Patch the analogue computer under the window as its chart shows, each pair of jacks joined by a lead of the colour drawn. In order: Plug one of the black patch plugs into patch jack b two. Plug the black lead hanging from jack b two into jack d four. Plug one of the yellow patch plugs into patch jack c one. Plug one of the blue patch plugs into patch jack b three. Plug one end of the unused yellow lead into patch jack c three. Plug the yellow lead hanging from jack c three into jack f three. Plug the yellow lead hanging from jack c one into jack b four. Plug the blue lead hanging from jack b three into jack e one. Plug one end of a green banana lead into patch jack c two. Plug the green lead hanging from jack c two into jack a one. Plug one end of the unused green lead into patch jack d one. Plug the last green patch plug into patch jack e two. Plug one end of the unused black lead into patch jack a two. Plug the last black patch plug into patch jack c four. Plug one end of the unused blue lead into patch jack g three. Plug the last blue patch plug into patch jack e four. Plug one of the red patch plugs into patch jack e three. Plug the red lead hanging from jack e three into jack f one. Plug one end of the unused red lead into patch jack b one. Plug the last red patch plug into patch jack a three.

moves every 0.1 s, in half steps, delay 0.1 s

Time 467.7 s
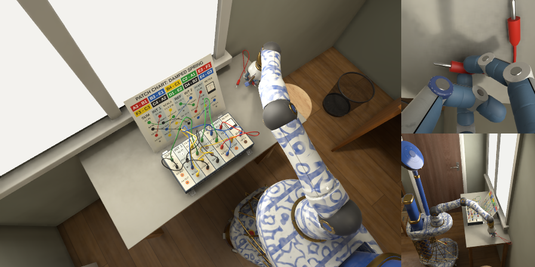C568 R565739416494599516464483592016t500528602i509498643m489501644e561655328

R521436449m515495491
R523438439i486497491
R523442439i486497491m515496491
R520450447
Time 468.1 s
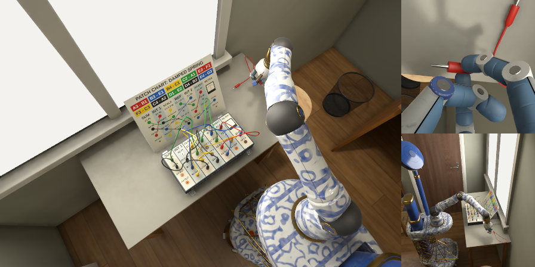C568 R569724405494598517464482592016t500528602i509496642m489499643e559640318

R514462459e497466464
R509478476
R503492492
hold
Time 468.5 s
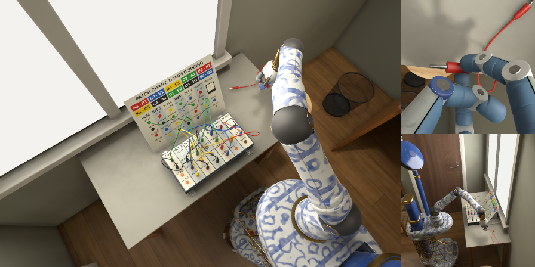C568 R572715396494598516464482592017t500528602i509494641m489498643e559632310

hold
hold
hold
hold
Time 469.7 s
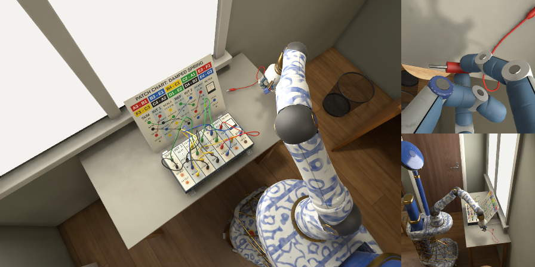C568 R575718393491598515453482587017t500528602i509494641m489498643e561629310

R547548439503436507500e548470505
R546552442505436506500e551478512
R540562453507446506500e546494523
R534570467506458504500e537512534
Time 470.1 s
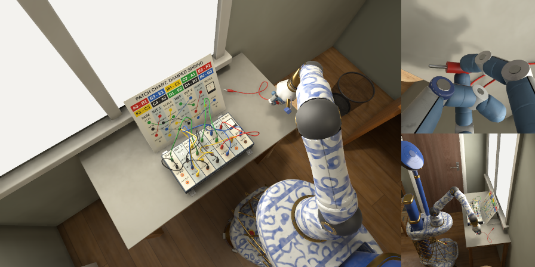C568 R585729380480597512420477556017t500528602i509494641m489498643e572623310

R522562481503476503500e522520534
R513548490
R505526496500498500500
hold
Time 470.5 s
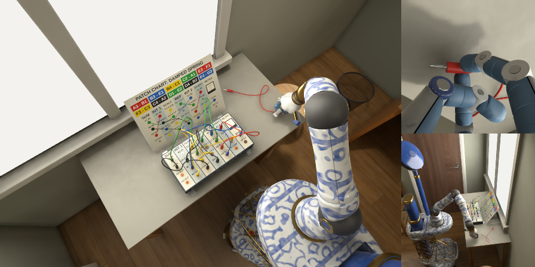C568 R590742375476596510411474538017t500528602i509494641m489498643e577626317

hold
hold
Ri507504502m496503500
Ri514508502m488507499
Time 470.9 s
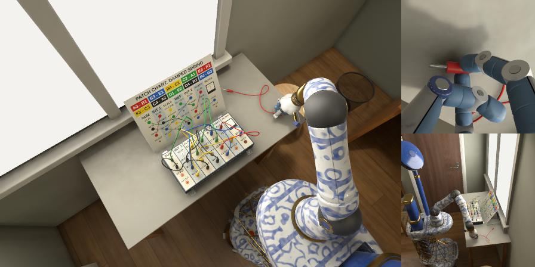C568 R590743375476597510411474538017t500528602i509494641m489498643e578626318

Ri513507500m489506498
Ri512509502m489508501
Ri501506503m499505504
Ri495505504m504503505
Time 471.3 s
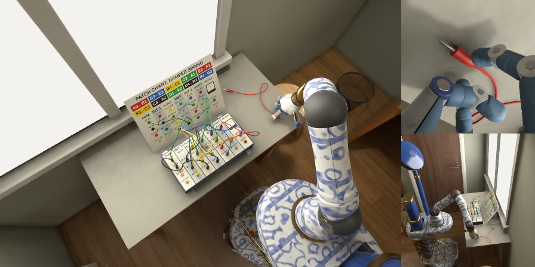C568 R590743375476597510411474538033t500528602i523504643m478506642e577626318

Ri493503502m507501503
Ri494502501
hold
hold
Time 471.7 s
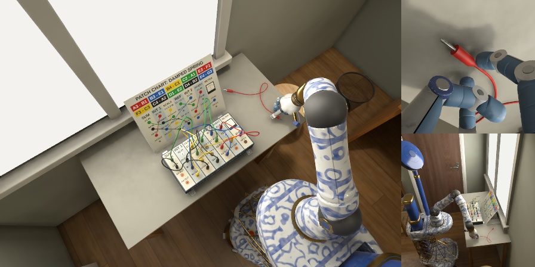C568 R590743375476597510411474538027t500528602i517508646m483508646e577626318

R500488500
R498478501497502497500
R496476502486506482500
R495482504471512465500
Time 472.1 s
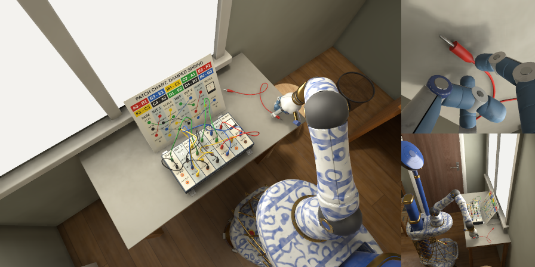C568 R590740375478597508411477539026t500528602i515508646m484508646e574626316

R490488507459518448500e402578507
R485492511453522435500e397614520
R481496511455522428500e420634532
R480504509458520427500e453642541
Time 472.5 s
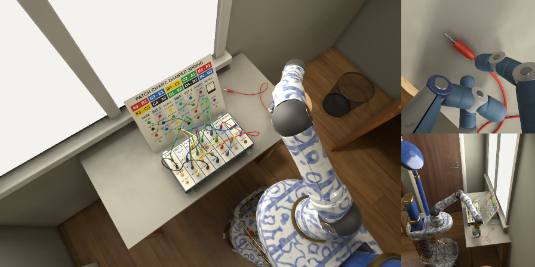C568 R588737376517596479418526551026t500528602i515508646m485508646e555647320

R480506509467516436500e480634544
R482508508474512452500
R493506503486508473500
hold
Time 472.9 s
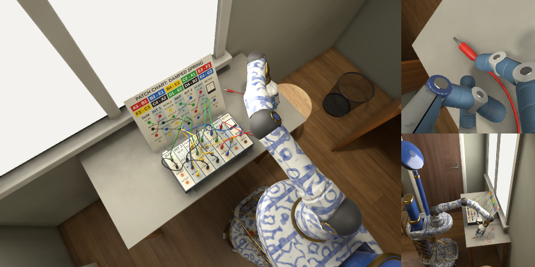C568 R585737377549576457442565549026t500528602i515508646m485508646e553667326

R500500500499500498500
hold
hold
R501500497
